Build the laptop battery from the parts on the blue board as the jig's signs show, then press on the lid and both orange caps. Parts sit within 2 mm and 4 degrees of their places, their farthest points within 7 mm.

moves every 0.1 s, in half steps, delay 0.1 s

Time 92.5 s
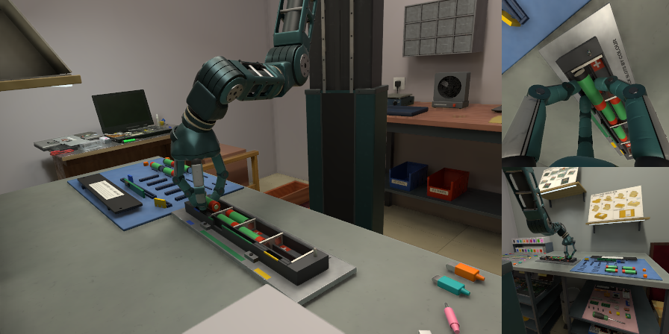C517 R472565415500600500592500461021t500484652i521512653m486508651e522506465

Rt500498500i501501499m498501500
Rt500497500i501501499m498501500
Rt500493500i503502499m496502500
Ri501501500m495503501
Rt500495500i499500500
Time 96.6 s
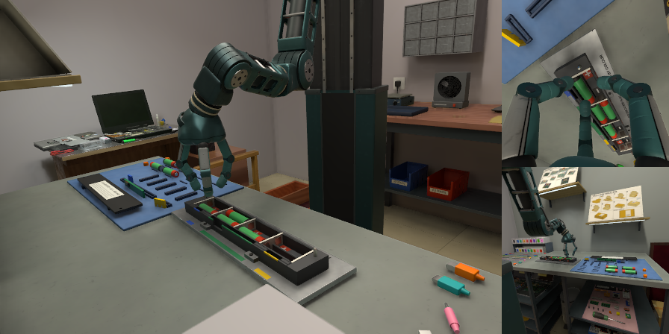C517 R474560424500600500592500461043t500470653i526515652m475515653e526509472

R465496591500498500500i502501500
R462498599
R460500599
R460500599502498500500
R462500599
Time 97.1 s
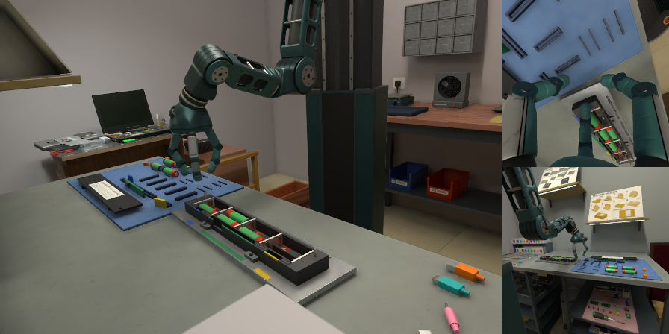C517 R465559448500600499592499461051t500466653i530517652m471517652e529513486

R462500599500498502500
R462500599500498502500
R462500601
R460504599502498500500
R462512597
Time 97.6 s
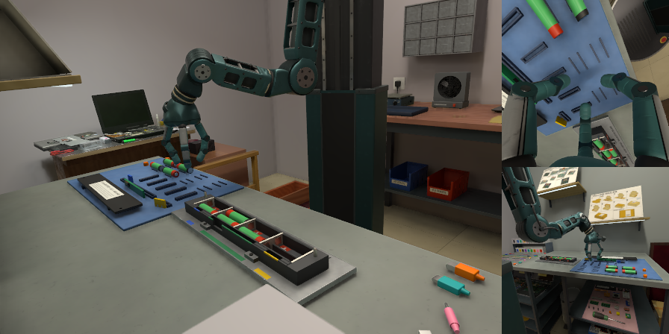C517 R454559476500600499593499463051t500466653i530517652m471517652e531514493

R463520593502498502500
R465524585
R476524562
R486522537
R494512518500498500500
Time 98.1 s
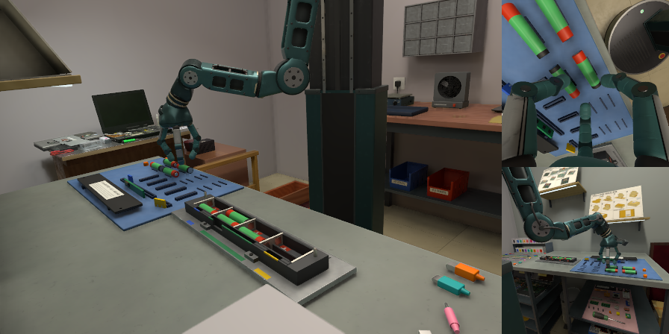C517 R445564500500600500594500465051t500466653i530517652m471517652e527513497

R500504504
hold
hold
R500516500t500503500i498499500m502499500
R500530502t500509500i493496500m507496500
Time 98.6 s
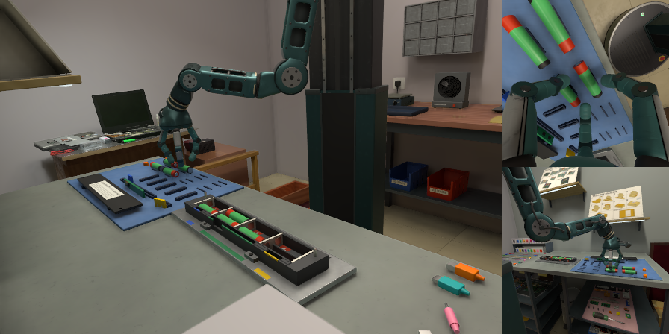C517 R444566502500600500594500465051t500466653i530517652m471517652e527513497

R500530502t500513500i490494500m510494500
R500520500t500513500i489494500m510494500
R500510500t500506500i490494500m509495500
R500506500t500505500i495497500m504498500
Rt500502499i498499499
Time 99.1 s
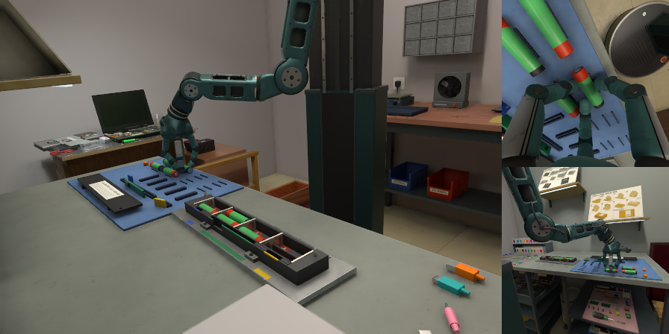C517 R444572502500600500594500465025t500480653i520511654m482511653e527513497

Rt500505498i494496497m504498498
Rt500508496i489494494m509495495
Rt500509496i486492493m511494494
Ri487492494
Rm509495496
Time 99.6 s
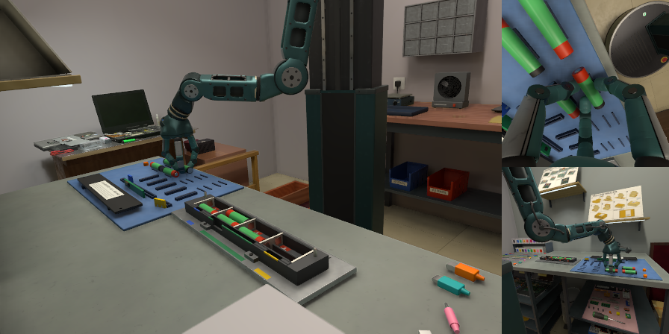C517 R444572502500600500594500465021t500484652i519511653m484509651e527513497

R502500500m508496496
hold
R502498500
R502484500
R502466498m508497497
R508450485m506498498
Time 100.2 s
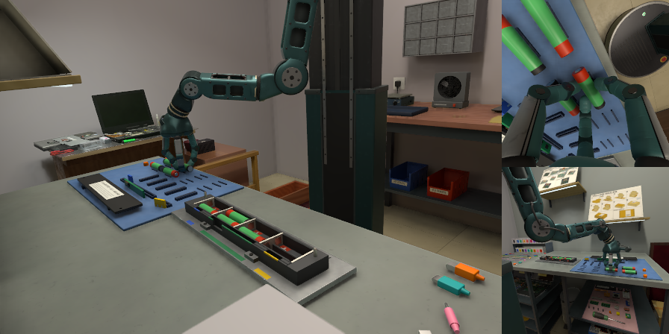C517 R444569502500600500594500465020t500484651i520511653m486508650e527513497

R514444465m506498498
R525450434500502500500m506499497
R538460405i486491493m506499497
R545476390t501505498m506499498
R548488384500502498500i486491493m506499498
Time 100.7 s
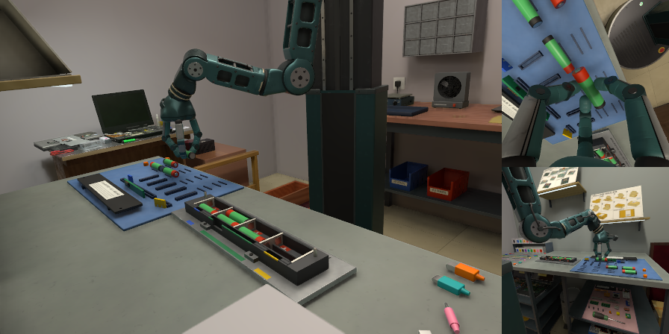C517 R451557485499600500593501464020t500484651i520511653m486508650e530514495

R548496382t501505498i486491493m506500498
R546500380498502500500t501505498i486491493m507500498
R546502380498502500500t501505498i486491493m507500498
R548500380500502500500t501505498i486491493m506500498
R548502380500502498500t501505498i486491493m506500498
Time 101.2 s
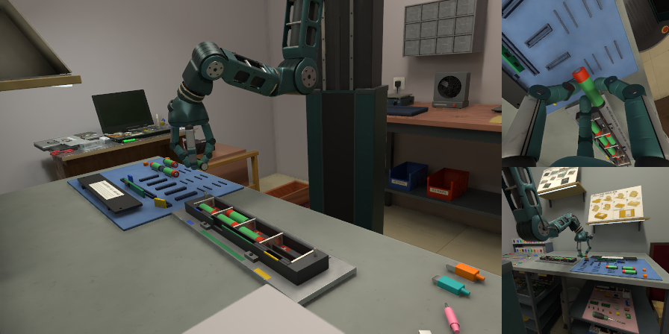C517 R465556449499600501593501462020t500484652i520511653m486508651e530513486

R548508382498502498500t501505498i486491493m506501498
R545512388498502498500t501505498i486491493m506501498
R540516399t501505498i486491493m506501498
R529520427498502500500t501505498i486490493m506501498
R519520454t501505498i486490493m506501498
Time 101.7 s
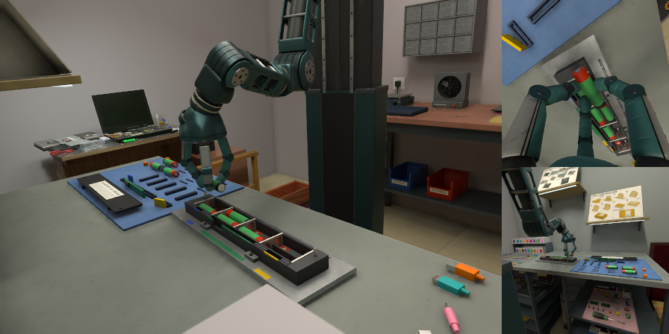C517 R476560421500600501592501461020t500484652i520511653m486508651e526509471

R508518479t501505498i486490492m506502498
R502514496t501505498i486490492m506502498
R500508500t501505497i486490492m506502498
Rt501505497i486490492m506502498
Rt501505498i486490493m506502499
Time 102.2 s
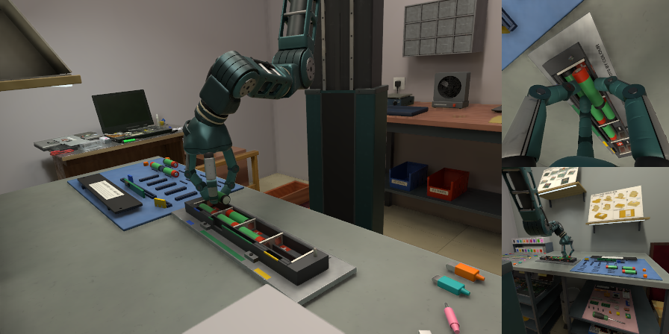C517 R478564418500600500592500460020t500484651i520511653m486508651e526508469

Rt501505498i486490492m506502498
R500500502t501505498i486490492m506502498
R500504502t501505498i486490492m506502498
R498508500t501505498i486490493m506502499
R498508500t501505498i486490493m506502499
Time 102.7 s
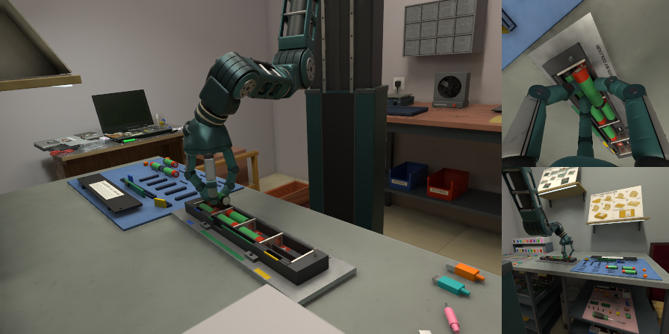C517 R478564418500600500592500460020t500484651i520511653m486508651e526508469

R500506500t501505498i486490493m506502499
Rt501505498i486490493m506502498
Rt501505498i486490493m506502498
Rt501505498i486490493m506502498
Rt501505498i486490492m506502498
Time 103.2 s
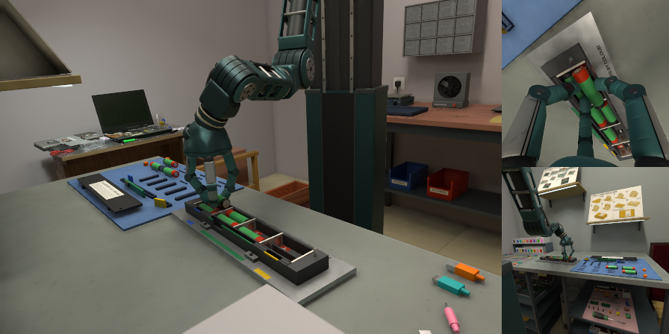C517 R477565418500600500592500460020t500484652i520511653m486508651e526508469

Rt501504499i489492495m504501499
Rt500501500i496497499m502501500
R500498500t500499500i501500500m499500500
Ri501501500m499501500
Rt500498500i501501500m498501500
Rt500497500i501501499m497502500
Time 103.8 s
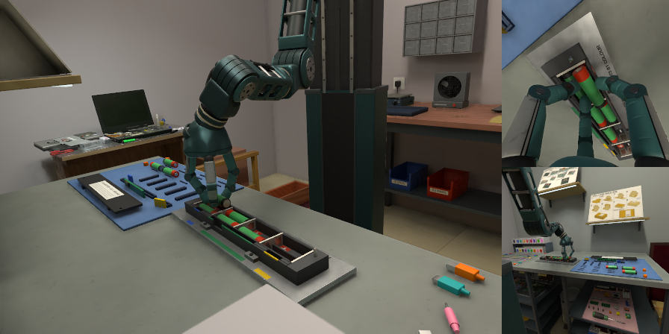C517 R477565418500600500592500460023t500483652i522513653m485509651e526508469

Rt500493500i503502499m496503500
Ri501501499m496503500
Rt500495500i499500500m496502501
R500498500t500496500i499500500m496502501
R500492500t500491500i505503500m492505501
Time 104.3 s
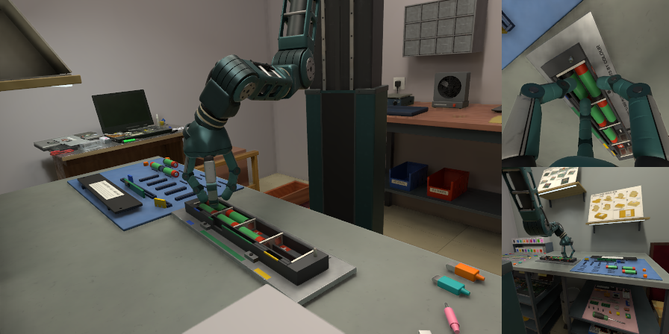C517 R477565418500600500592500460033t500476652i523513652m479512652e526508469

R498486502t500491500i507504500m492505500
R492480515
R483478534m497502500
R466482561
R451484586500498500500
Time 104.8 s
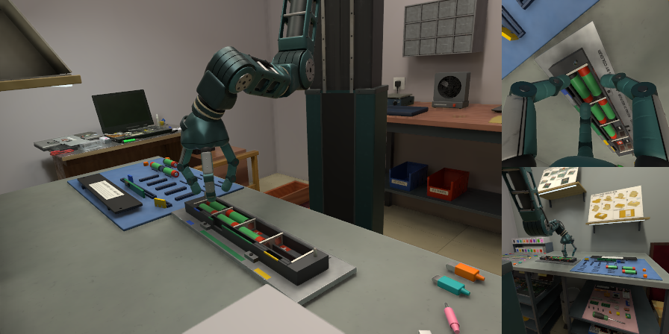C517 R475561422500600500592500460051t500466652i530517653m471517652e526509471

R444490601500496500500
R439496609
R439500609502498500500
R439500609502496500500
R439500609
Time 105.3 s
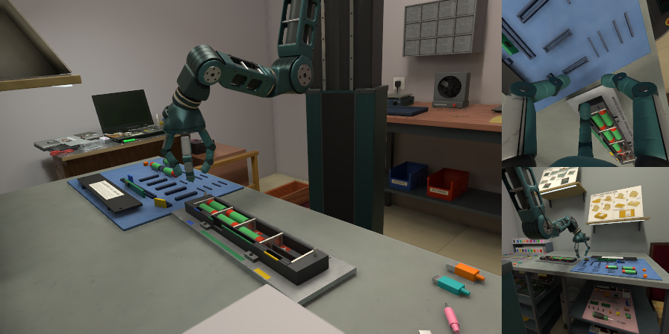C517 R460559449500600500593499462051t500466652i530517653m471517652e526512484

R439500609500498502500
R439506609500498502500
R439512609502498500500
R444518603502498500500
R449524591502498502500
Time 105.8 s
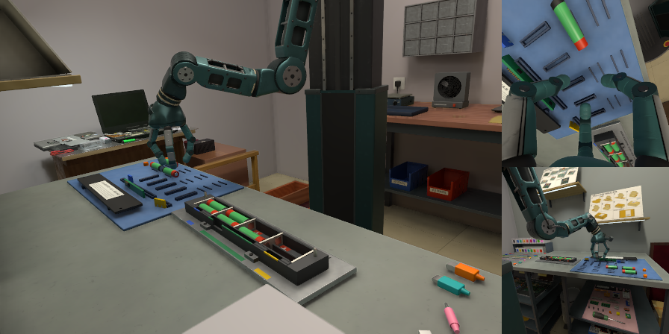C517 R444560479501600499594499465051t500466652i530517653m471517652e522512492

R461526566502498502500
R476522542
R490512519
hold
hold
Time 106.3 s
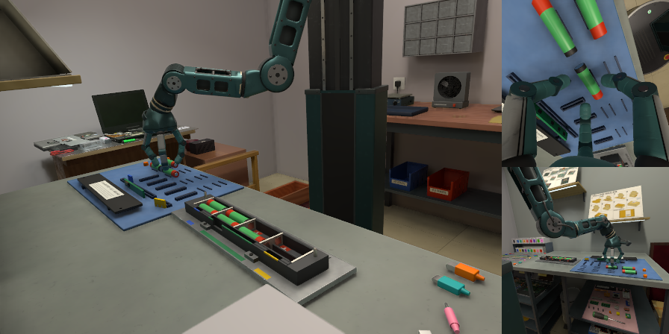C517 R435566496500600500594500466051t500466652i530517653m471517652e517511495

hold
hold
R498516500t500505500i495497500m504498500
R500532500t500510500i490494500m509495500
R500530500t500511500i489494500m510494500
